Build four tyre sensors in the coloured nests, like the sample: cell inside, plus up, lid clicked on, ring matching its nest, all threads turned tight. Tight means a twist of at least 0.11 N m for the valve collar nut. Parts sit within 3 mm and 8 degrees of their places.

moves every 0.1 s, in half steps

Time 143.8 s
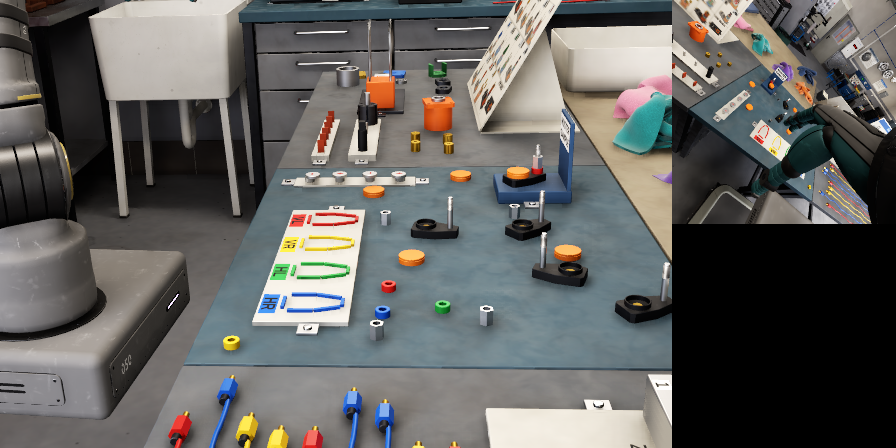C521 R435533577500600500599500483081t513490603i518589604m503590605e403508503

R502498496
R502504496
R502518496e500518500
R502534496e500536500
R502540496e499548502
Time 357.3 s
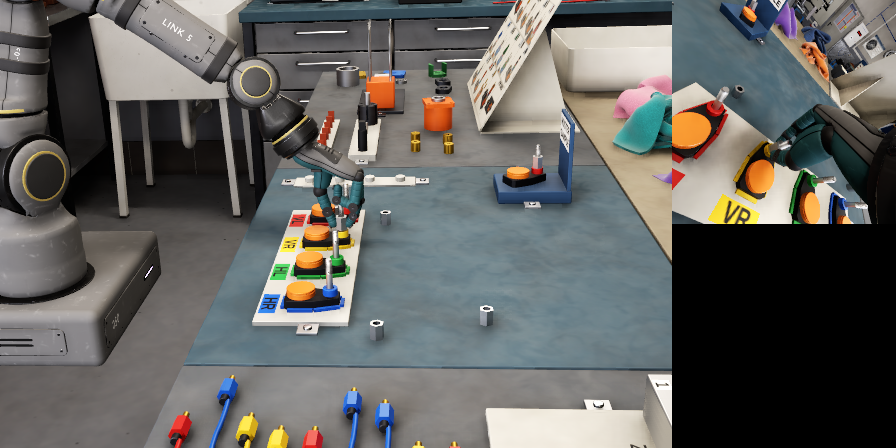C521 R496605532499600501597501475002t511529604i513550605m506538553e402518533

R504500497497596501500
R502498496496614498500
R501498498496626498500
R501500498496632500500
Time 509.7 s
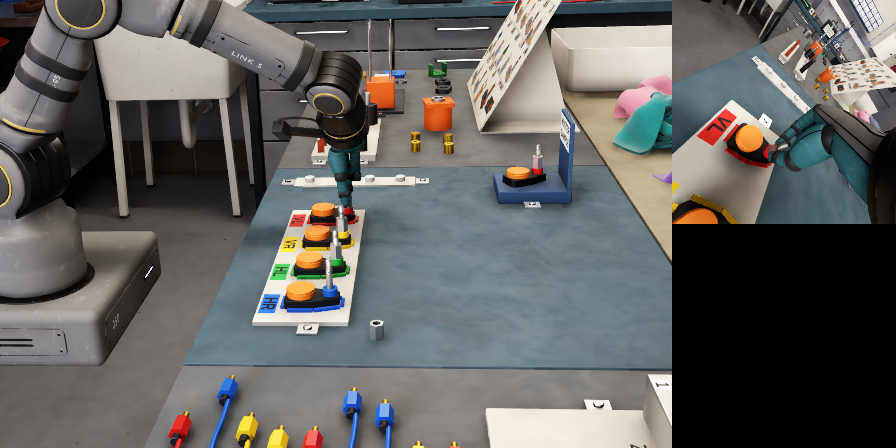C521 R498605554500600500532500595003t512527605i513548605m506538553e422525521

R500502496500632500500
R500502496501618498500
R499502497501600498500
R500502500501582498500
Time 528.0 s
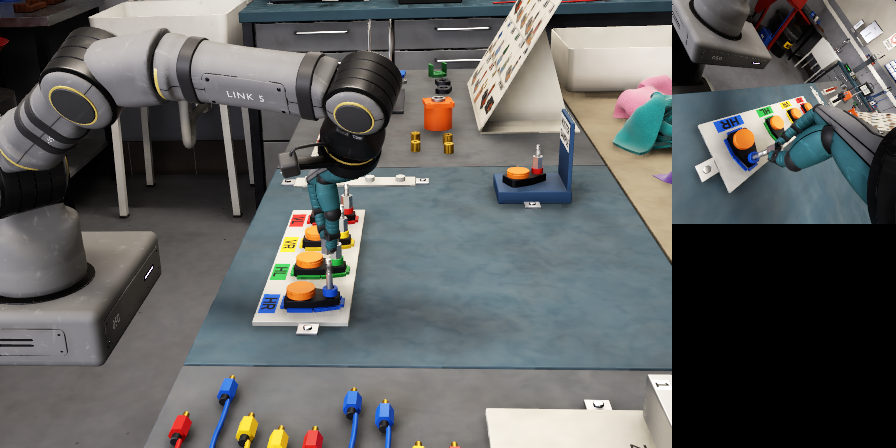C521 R492593487500600500471500596003t513527604i513548605m505538553e430545491

R500518500
R500518500
hold
hold
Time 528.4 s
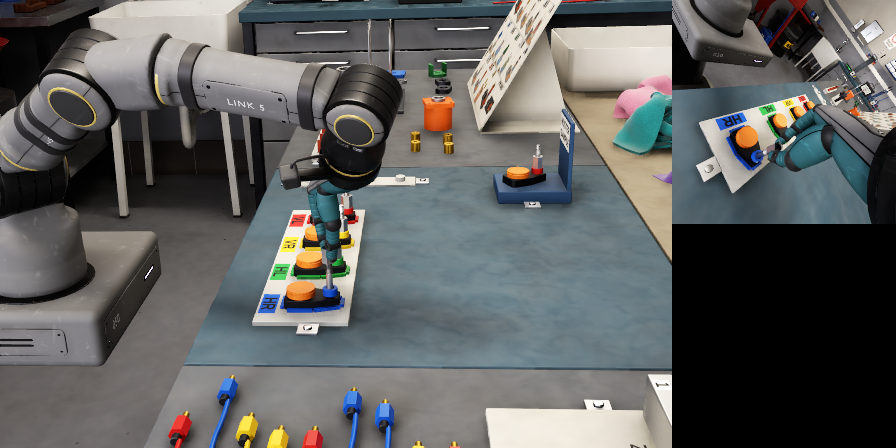C521 R492596487500600500471500596003t513527604i513548605m505538553e430546491

hold
hold
R500518500
R500536500
R500544500
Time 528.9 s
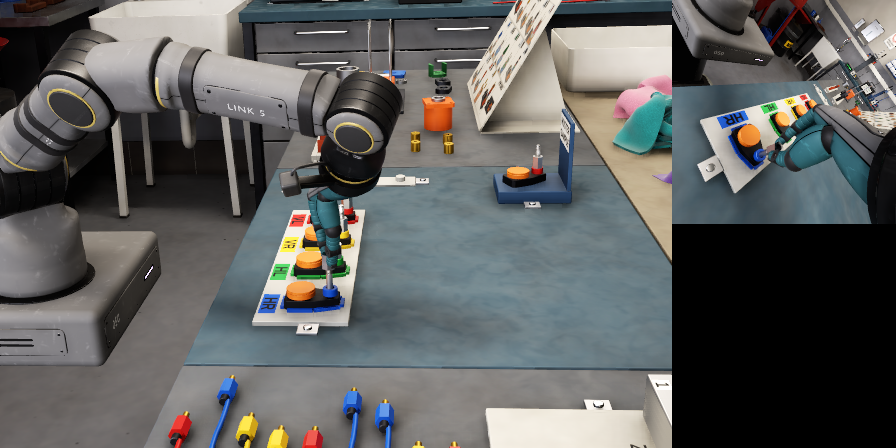C521 R492599487500600500471500596003t513527604i513548605m505538553e430546490

R500538500
R500524500
Rt503518494
hold
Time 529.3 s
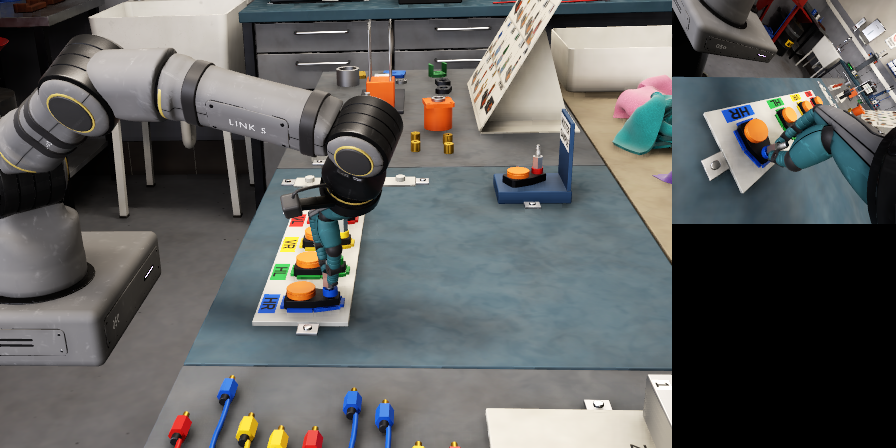C521 R492604487500600500471500596003t513528604i513548605m505538553e430547490

hold
R501504498500520500500
R501504498500544500500
R503504499500576500500
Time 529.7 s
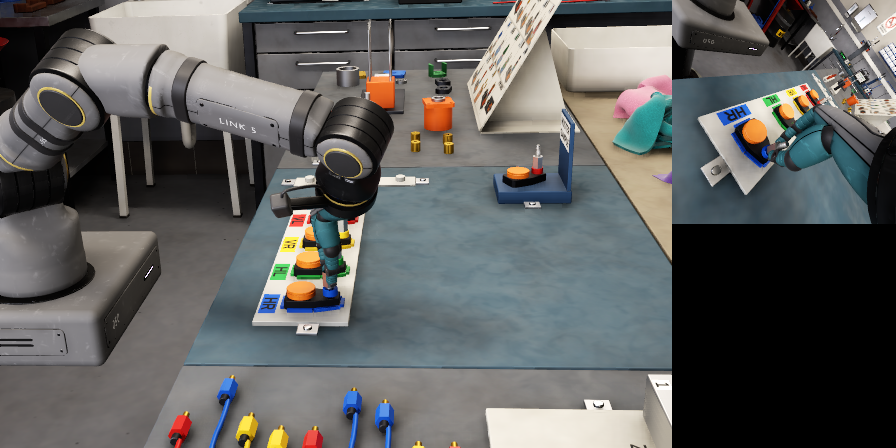C521 R492604487500600500486500599003t513528604i514548605m505538553e428545489

R503504499500600500500e427440500
R501504498502618501500
R501504498503628499500
R501504498503632499500
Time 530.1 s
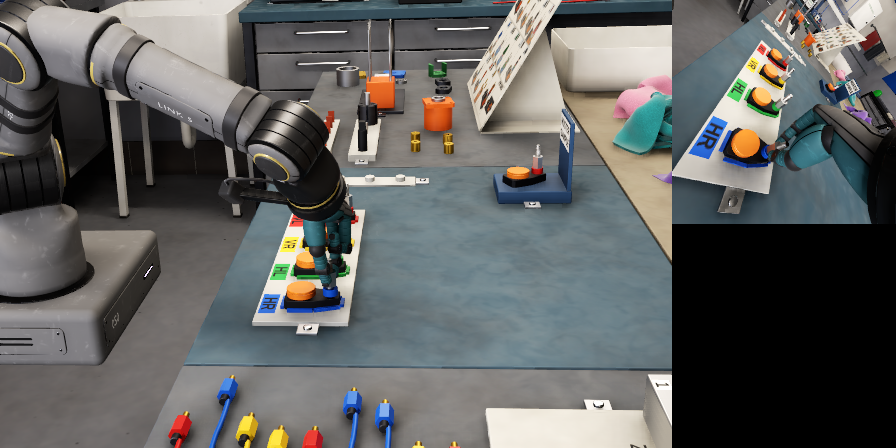C521 R492604487500600500551500586003t513527605i514548605m505538553e415534491

R502504496500634500500
R500504496500632500500
R499504497500630500500
R497504496500624500500
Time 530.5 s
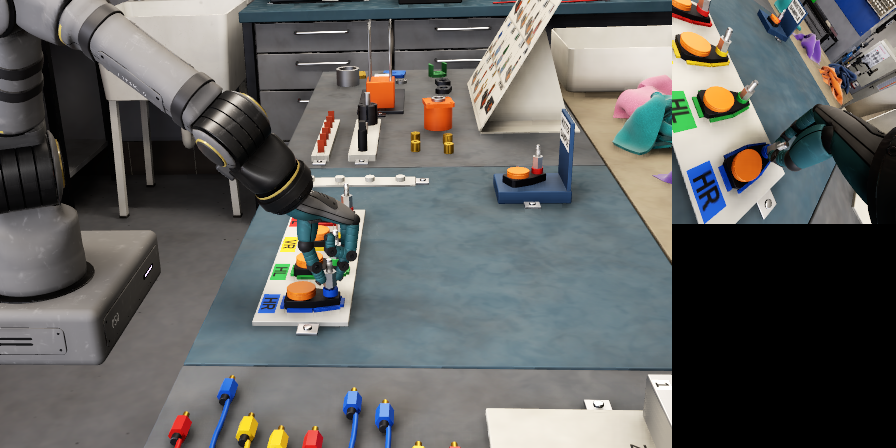C521 R492604487499600500597501526003t513528605i514548605m505538553e406523506

R497504496500616500500
R499504497500598500500
R501504498499580497500
R500504500499566497500
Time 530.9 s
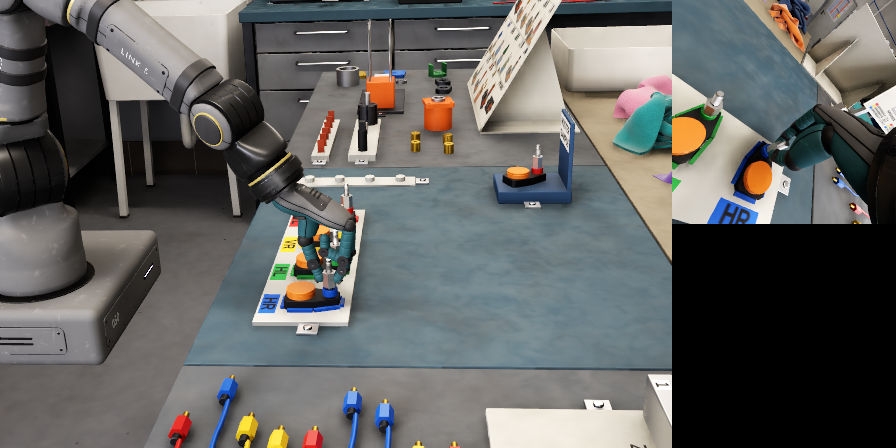C521 R492604486499600500595501470003t513528604i514549605m505538553e405519519

R500504500501558498500
R500504500500556500500
R500504500500560500500
R500504500500574500500
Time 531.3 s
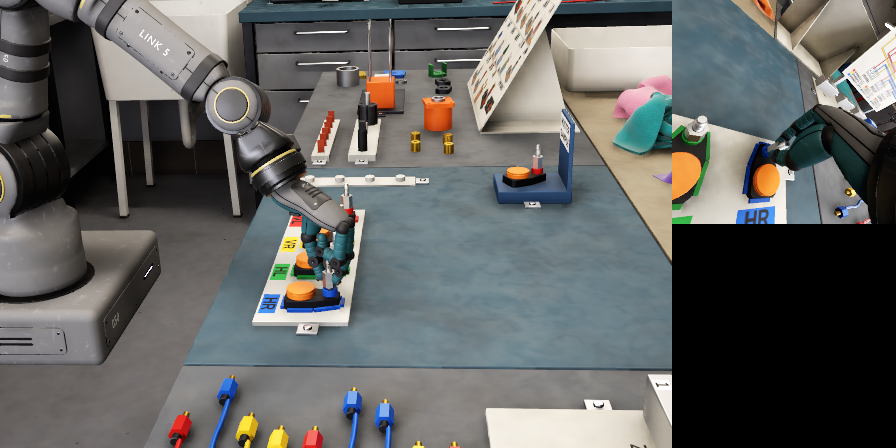C521 R492604486500600501580501440003t513528604i513549605m505538553e405518523

R501504498500590500500
R501504498497608501500
R499504497497622501500
R500504500497630501500
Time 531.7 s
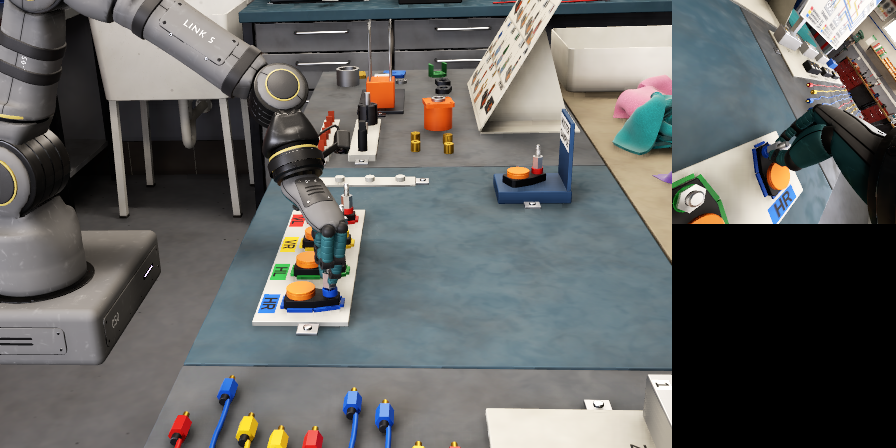C521 R492604486500600501529501404003t513528604i513549605m505538553e412520524

R500504500497632501500
R500504500497630501500e593550487
R499504502499624502500
R499504502499606502500
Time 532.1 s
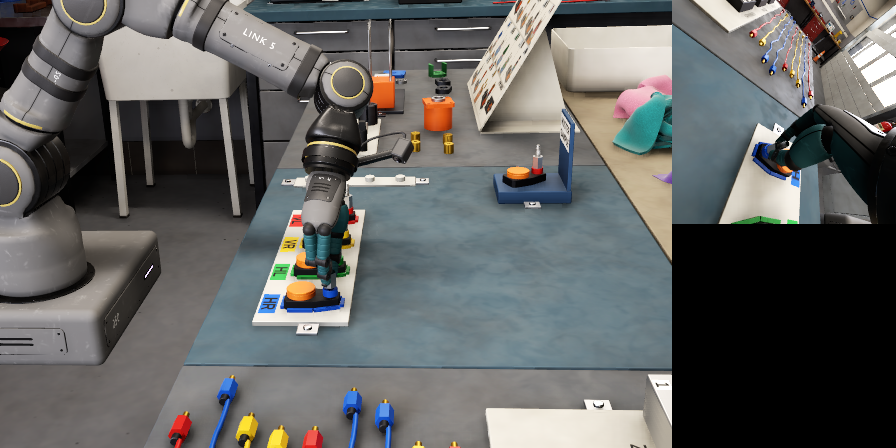C521 R492604486501600500456500410003t513528604i513549605m505538553e427527523

R499504502499582502500
R499504502499550502500
hold
hold
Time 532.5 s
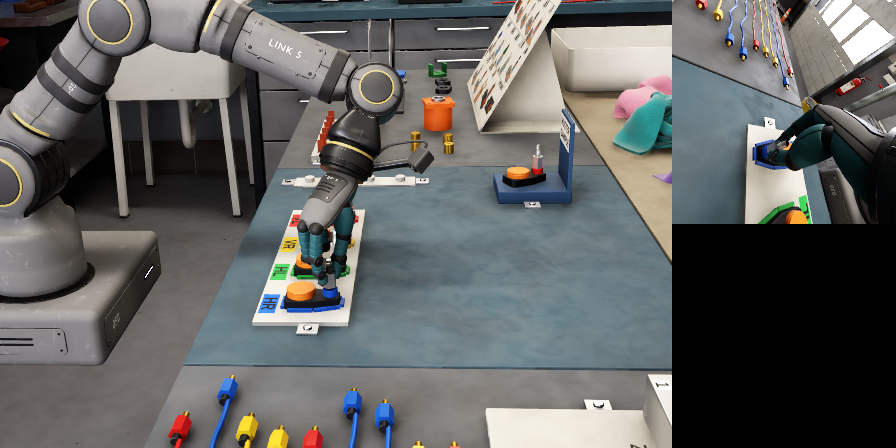C521 R491604486500600499432500427003t513528604i513549605m505538553e434533521

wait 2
R500502500t501509497i501491497
R500500500t499500500i500499500
Rt500499500i500501500
R500500500502494501500t500499500i500502500
R500500500500476500500t500498500i500502500
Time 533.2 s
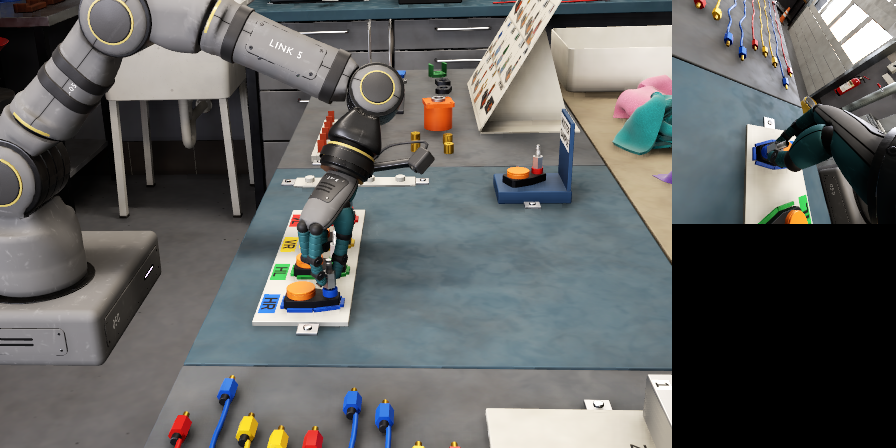C521 R491604487500600500432500426006t513526605i513551606m505538553e434533521

R501498498501454498500t500498500i500503500
R501498498501424498500t500494500i500506500m500500502
R501498498500400500500t500496500m500498504
R501498498500382500500m500499506
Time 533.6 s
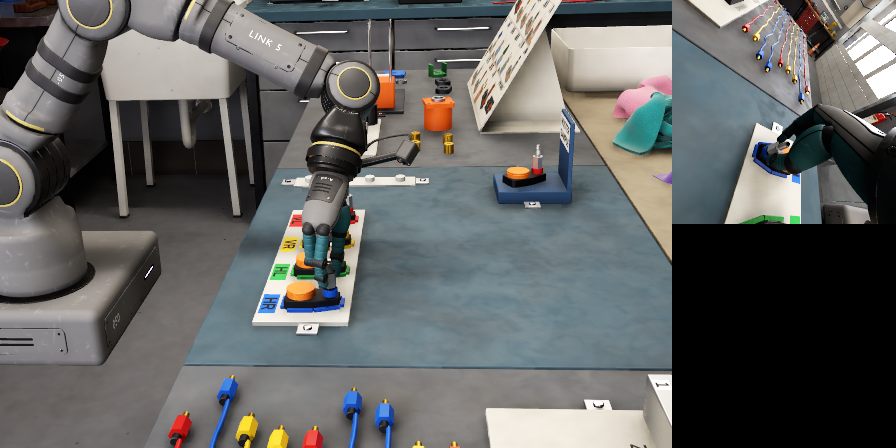C521 R492604486500600500465500406012t513522605i513556606m505537555e427527523

R502500501500374500500m500500505
R500500500500372500500m500500503
R500500500498372499500m500500502
R500498500501380498500m500500502
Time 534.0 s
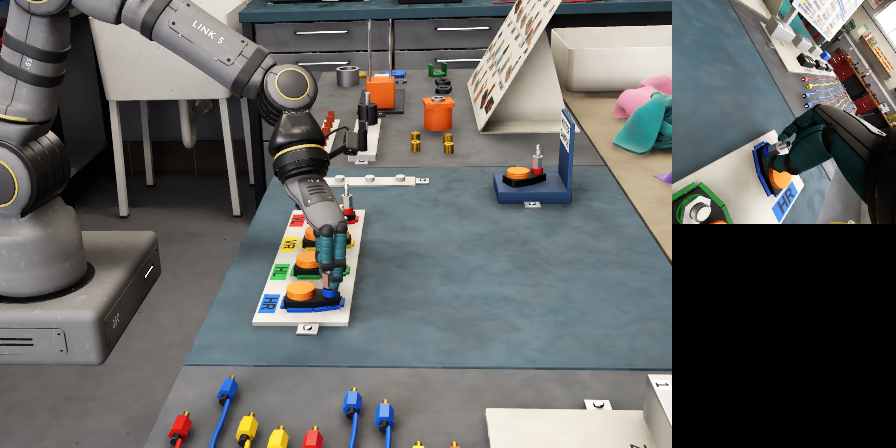C521 R492604486499600500538501408013t513521605i513558606m505536560e412520524

R502498501501392498500
R503498499501410498500m500500502
R504498497499426497500
R503498495499438497500
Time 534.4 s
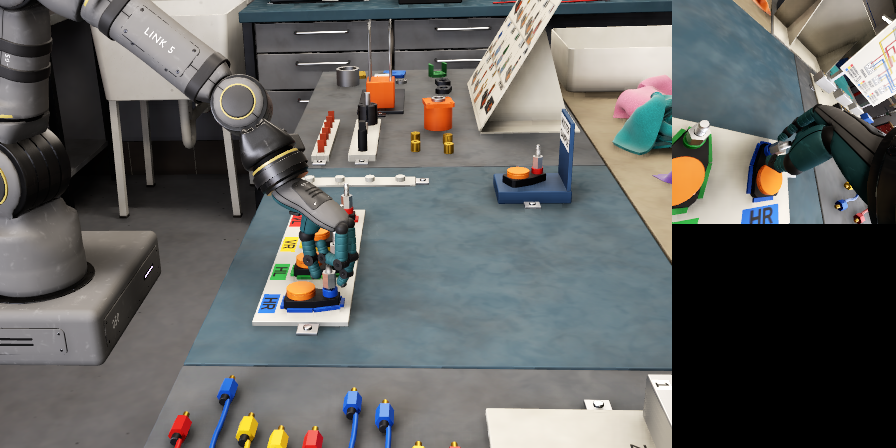C521 R492604487499600500583501444013t513521605i513558606m505536562e405518523

R502498496499444497500
R502498496500444500500
R501500498500440500500
R503500499500424500500
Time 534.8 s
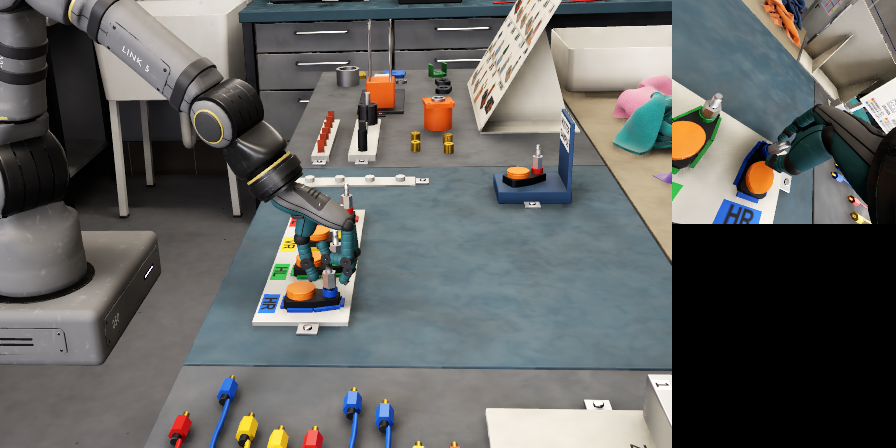C521 R492604486499600500597501474013t513521605i513558606m505536562e404518520

R504498500501406498500
R504496500501388498500e517526419
R504498502501378498500
R502498501501372498500
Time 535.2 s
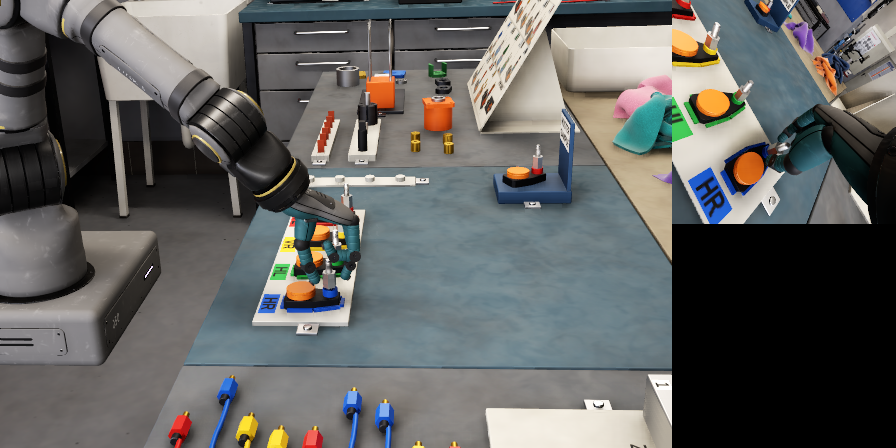C521 R492604487500600499594501534013t513521605i513558606m505536562e407522508

R500500500503368499500
R500500500502368501500
R498502499500370500500
R498502499499372502500
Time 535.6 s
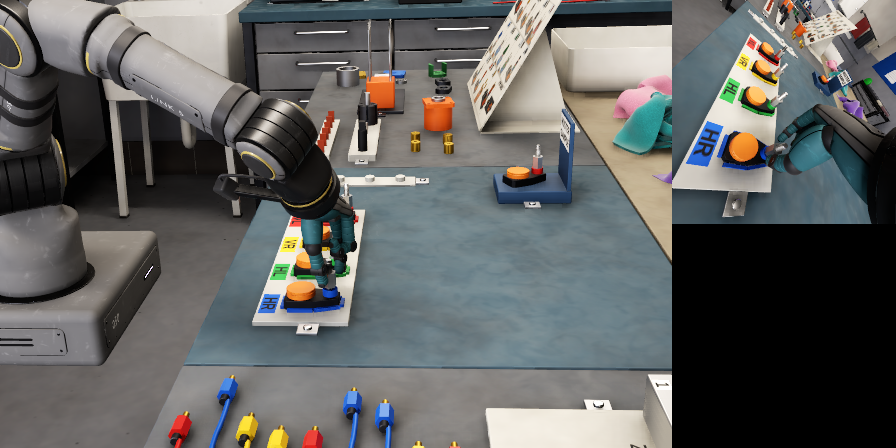C521 R492603487501600500543500590013t513521605i513558606m505536562e416533494

R498504499499378502500
R498504499499396502500
R498502499499420502500
R499500502499452502500
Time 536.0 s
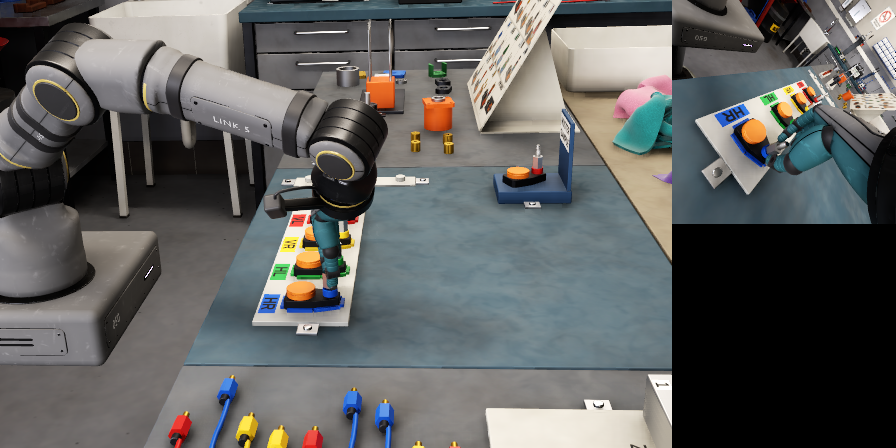C521 R492604487501600501481500598013t513521605i513558606m505536562e428545490

hold
hold
hold
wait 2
Rt500504500i500496500
